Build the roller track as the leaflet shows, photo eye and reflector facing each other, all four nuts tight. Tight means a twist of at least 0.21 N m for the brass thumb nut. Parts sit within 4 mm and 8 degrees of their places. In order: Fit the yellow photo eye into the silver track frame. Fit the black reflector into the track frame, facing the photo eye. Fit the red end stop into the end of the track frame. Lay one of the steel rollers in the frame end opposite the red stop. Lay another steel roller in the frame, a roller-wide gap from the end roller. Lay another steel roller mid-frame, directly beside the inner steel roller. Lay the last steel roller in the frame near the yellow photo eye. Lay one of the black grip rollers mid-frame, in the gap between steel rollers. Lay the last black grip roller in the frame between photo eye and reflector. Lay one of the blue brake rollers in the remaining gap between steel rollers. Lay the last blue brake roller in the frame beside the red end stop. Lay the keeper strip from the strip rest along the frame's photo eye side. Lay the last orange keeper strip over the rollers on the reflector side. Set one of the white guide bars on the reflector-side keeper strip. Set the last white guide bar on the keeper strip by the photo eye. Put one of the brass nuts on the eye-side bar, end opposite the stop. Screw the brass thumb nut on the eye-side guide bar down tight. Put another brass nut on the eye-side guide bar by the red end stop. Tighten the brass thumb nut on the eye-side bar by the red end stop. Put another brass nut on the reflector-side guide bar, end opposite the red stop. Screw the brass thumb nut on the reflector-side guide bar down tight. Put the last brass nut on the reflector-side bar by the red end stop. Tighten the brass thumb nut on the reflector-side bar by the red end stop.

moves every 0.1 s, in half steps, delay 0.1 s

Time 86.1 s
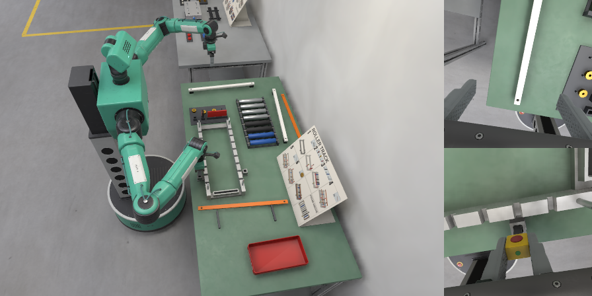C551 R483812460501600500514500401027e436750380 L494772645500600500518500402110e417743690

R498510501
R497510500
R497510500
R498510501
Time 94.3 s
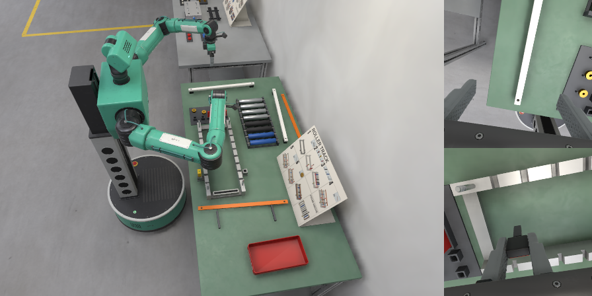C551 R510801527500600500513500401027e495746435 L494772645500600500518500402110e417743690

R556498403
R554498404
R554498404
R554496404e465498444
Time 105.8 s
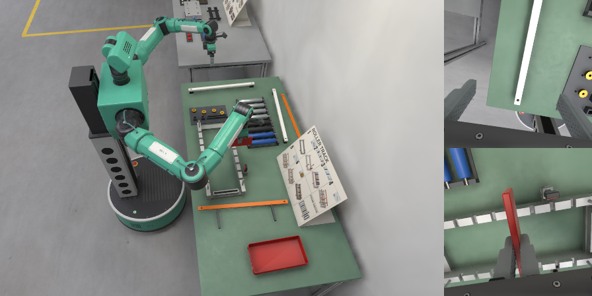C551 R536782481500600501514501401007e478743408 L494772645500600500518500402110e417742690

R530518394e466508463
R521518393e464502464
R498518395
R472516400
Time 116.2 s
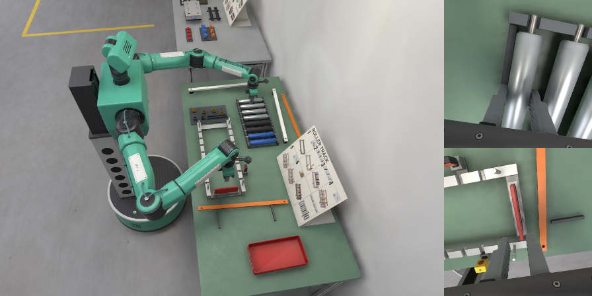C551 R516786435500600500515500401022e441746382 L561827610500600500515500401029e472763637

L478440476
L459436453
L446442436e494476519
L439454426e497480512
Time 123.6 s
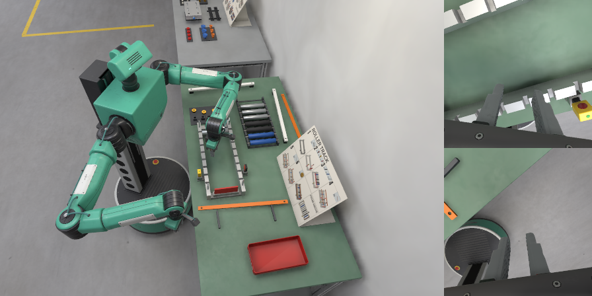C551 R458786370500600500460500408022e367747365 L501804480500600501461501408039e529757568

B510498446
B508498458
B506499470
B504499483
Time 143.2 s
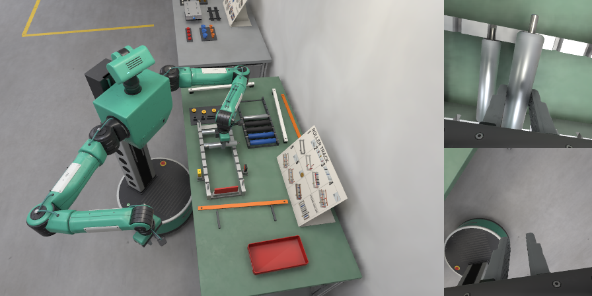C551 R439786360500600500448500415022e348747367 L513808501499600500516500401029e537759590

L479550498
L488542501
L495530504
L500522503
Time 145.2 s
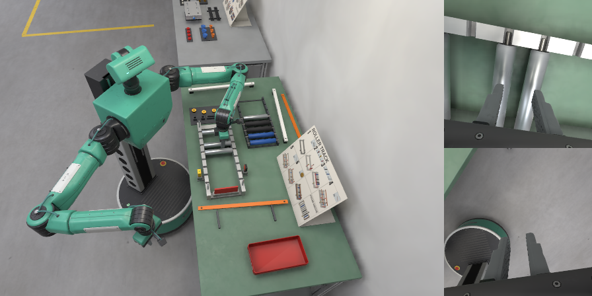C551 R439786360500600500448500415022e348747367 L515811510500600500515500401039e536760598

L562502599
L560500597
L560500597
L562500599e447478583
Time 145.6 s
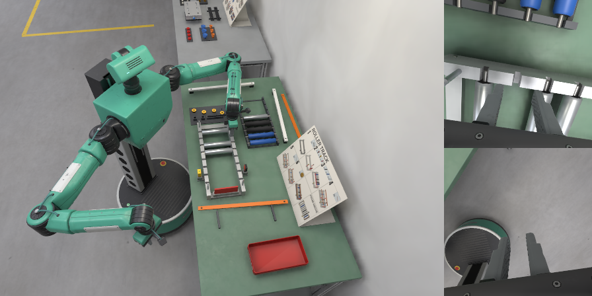C551 R439786360500600500448500415022e348747367 L528811530500600499515499401039e526758621

L562502599
L562500596
L560500597
L562500596
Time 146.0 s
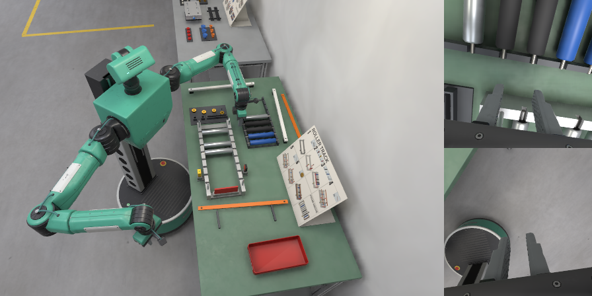C551 R439786360500600500448500415022e348747367 L540811550500600499515499401039e514754638

L560500593502500499500
L549500578
L535500559
L518498531
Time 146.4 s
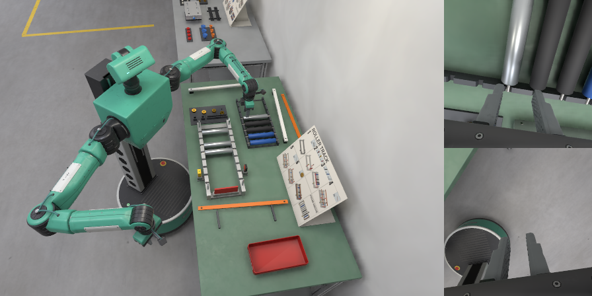C551 R439786360500600500448500415022e348747367 L552812568500600500515500401039e505752647

L505498511
hold
hold
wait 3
L499498498
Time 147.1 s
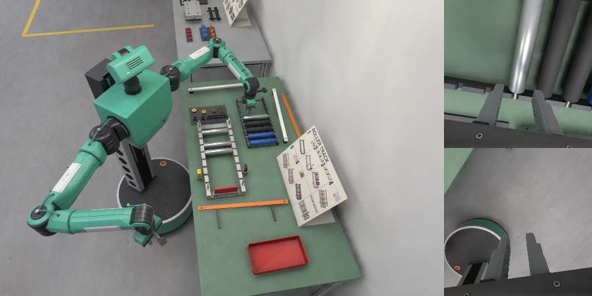C551 R439786360500600500448500415022e348747367 L553812571500600500515500401039e503752649

hold
hold
hold
L518506504
L539514506
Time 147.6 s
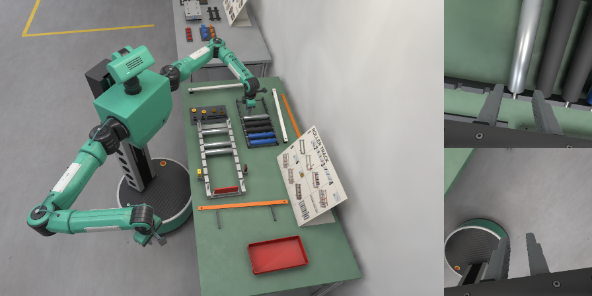C551 R439786360500600500448500415022e348747367 L554812571500600500515500401039e503752648

L557528508
L563540509
L546548509500500500500
L521548505e515506484
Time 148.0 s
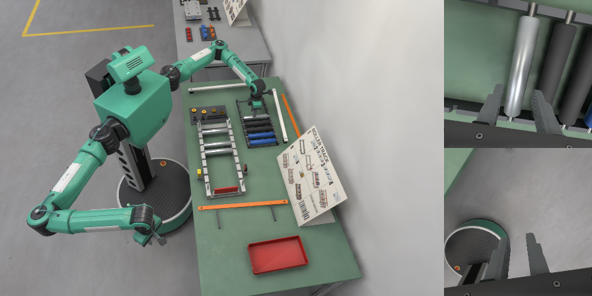C551 R439786360500600500448500415022e348747367 L566819572500600500515500401039e508755644

L504540502e509502491
L498528501
L498516501
hold
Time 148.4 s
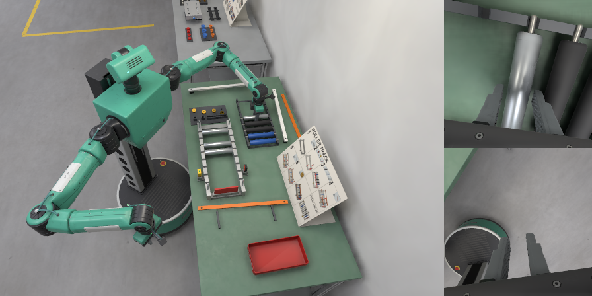C551 R439786360500600500448500415022e348747367 L567827573500600500515500401039e509755643

hold
L498498501500500500461
hold
hold
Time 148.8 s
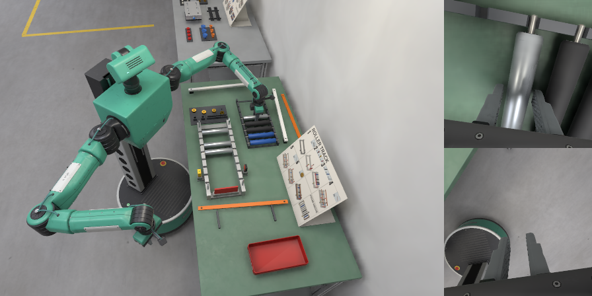C551 R439786360500600500448500415022e348747367 L567827573500600500515500401029e509755643

L497498500
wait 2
L497476500
L495452496
L486428478
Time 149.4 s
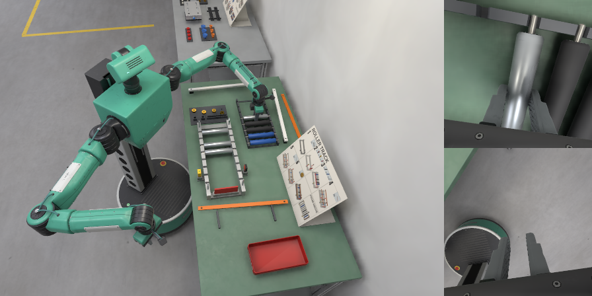C551 R439786360500600500448500415022e348747367 L567826573500600501515501401029e509755643

L476422456
L461440429
L451468409
L444488399e547502446
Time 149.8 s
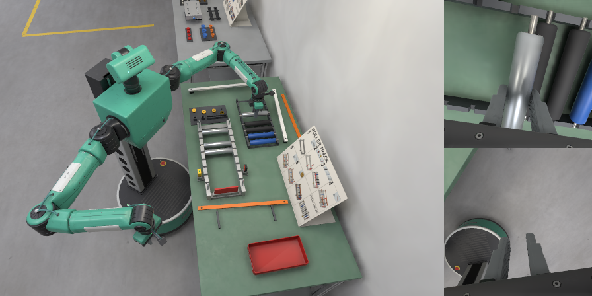C551 R439786361500600500448500415022e348747367 L563812564500600500515500401029e511754641

L444490399e548504440
L446490401e547510436
L444492399e548510430
L446492401
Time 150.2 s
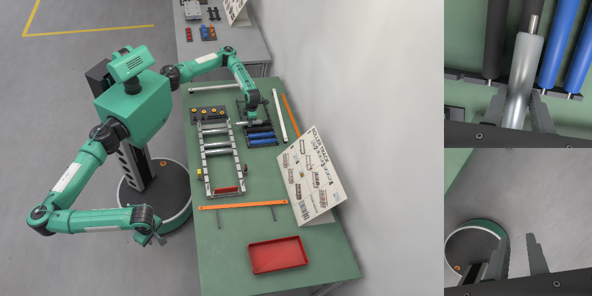C551 R439786360500600500448500415022e348747367 L552810543500600501515501401029e520755630

L444490399
L446490401
L446492401
L446492401e537504401
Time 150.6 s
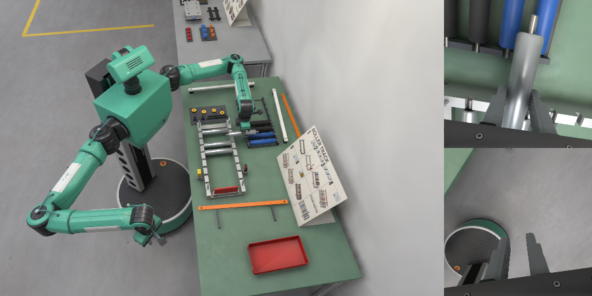C551 R439786360500600500448500415022e348747367 L541809521500600501515501401029e530757613

L446492401e533502395
L447490400e527502391
L446490401e521504393
L446490401e516500392
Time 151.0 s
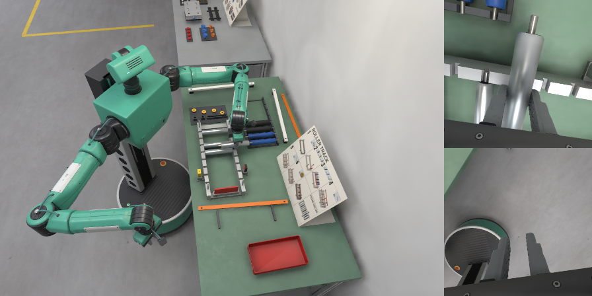C551 R439786360500600500448500415022e348747367 L530808500500600501515501401029e537758592

L446492406
L455492421
L466492443
L484494472
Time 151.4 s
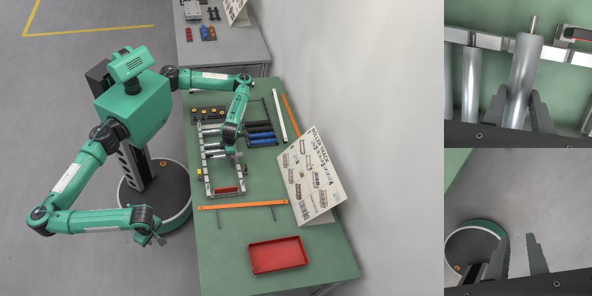C551 R439786360500600500448500415022e348747367 L520807480500600501515501401029e539758570

hold
L500496503
hold
L497500502
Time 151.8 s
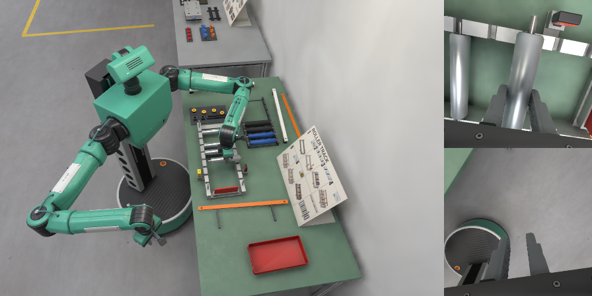C551 R439786360500600500448500415022e348747367 L518807476500600500515500401029e539758566

L486514501
L476530500499500498500
L473544500
L478548501
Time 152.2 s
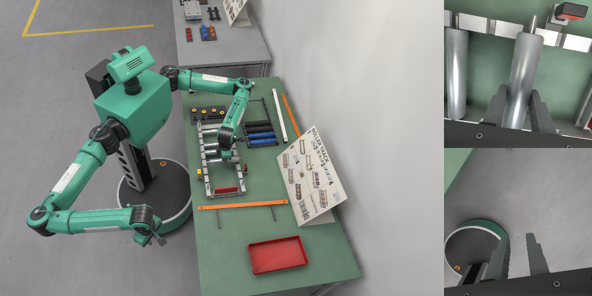C551 R439786360500600500448500415022e348747367 L515810476500600500515500401029e539760565

L487542502
L494530502
L498522501
L500520503
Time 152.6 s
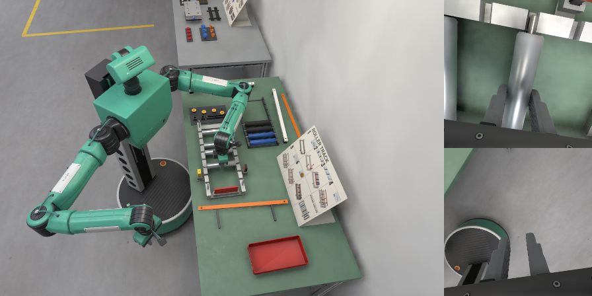C551 R439786360500600500448500415022e348747367 L512819475500600500515500401029e538765564

L500514503
hold
hold
L500500503498500501515
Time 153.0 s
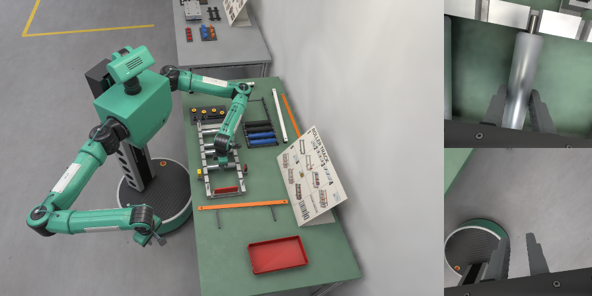C551 R439786360500600500448500415022e348747367 L512822476500600500515500401029e538767565

L501500502498500501510
L500498503500500500500
hold
L497496502
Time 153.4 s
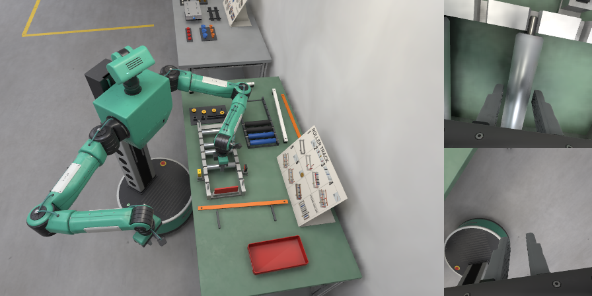C551 R439786360500600500448500415022e348747367 L512822475500600500515500401039e538767565

L500480503e502482496
L501460504e503476498
L507444517e505472514
L516442535e505472531
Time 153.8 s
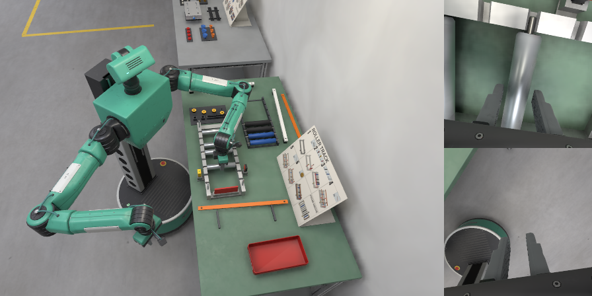C551 R439786360500600500448500415022e348747367 L512818475500600500515500401039e538764565

L533460565e504476566
L546486590
L552500603
L552500603
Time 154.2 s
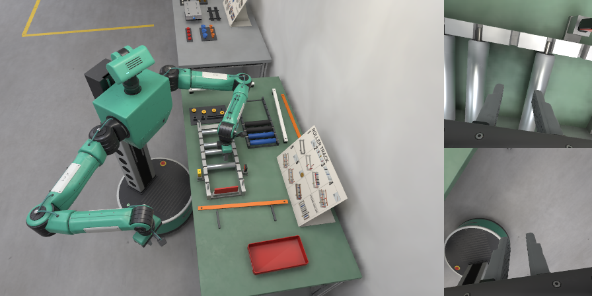C551 R439786360500600500448500415022e348746367 L520811490500600499515499401039e538760584

L551500601
L551500601
L551500601e470486601
L551500601
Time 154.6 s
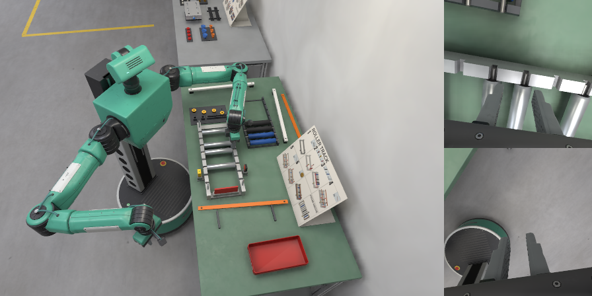C551 R439786360500600500448500415022e348746367 L529811508500600499515499401039e534759601

L553500600
L554500602
L552500603
L551500601
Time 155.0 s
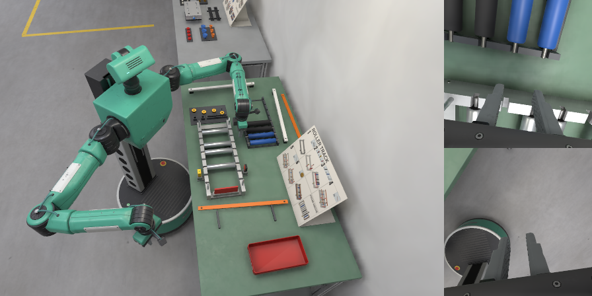C551 R439786360500600500448500415022e348747367 L542811532500600499515499401039e523757626

L552500598
L550502597e457482556
L541500581
L529498560
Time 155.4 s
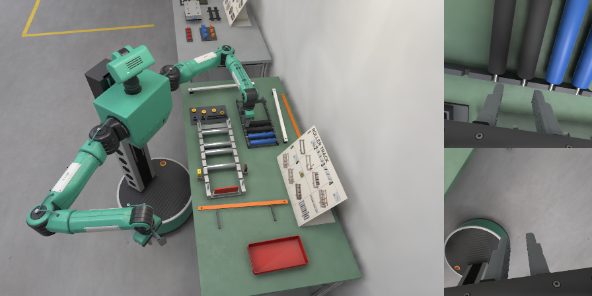C551 R439786360500600500448500415022e348747367 L551812550500600499515499401039e515754636

L515498531
hold
hold
hold
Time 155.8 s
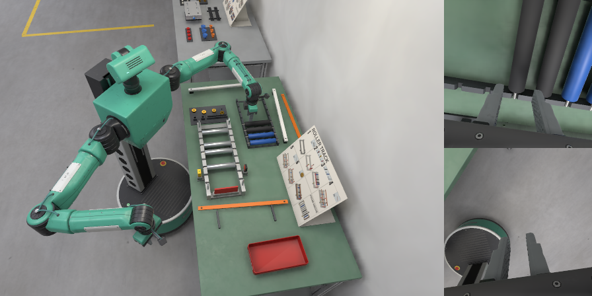C551 R439786360500600500448500415022e348747367 L555812558500600499515499401039e512753641

L518506504
L540516508
L559530509501500502500
L563540509
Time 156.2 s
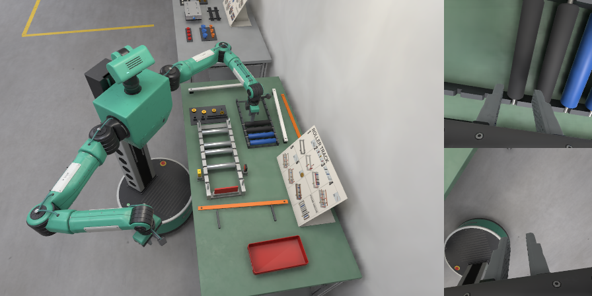C551 R439786360500600500448500415022e348747367 L559813559500600500515500401039e513754639

L546546506502500499500
L520546503
L502540503
L498530501
